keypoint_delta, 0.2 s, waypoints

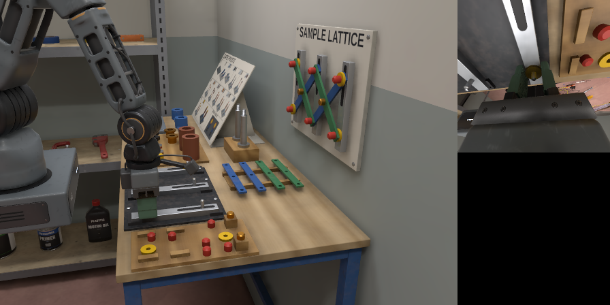R -176 407 757, 0 100 0, 23 0 -97, 27. Base. Camera 440, 0 34 94, 100 0 0

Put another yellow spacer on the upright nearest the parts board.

R500500500497500515503500485 B500500500
